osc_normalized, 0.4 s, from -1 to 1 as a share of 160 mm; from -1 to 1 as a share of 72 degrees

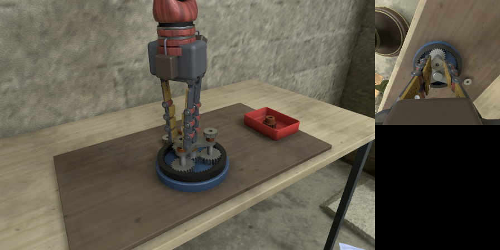R 568 -61 125, 1 0 -100, 100 0 1, 27. Base. Camera 349 308 367, 43 -78 -46, -88 -47 -3

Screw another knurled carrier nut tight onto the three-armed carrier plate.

[0.002, -0.005, 0.000, 0.008, 0.000, -0.660, 0.63, 0.000, 0.000, 0.000]
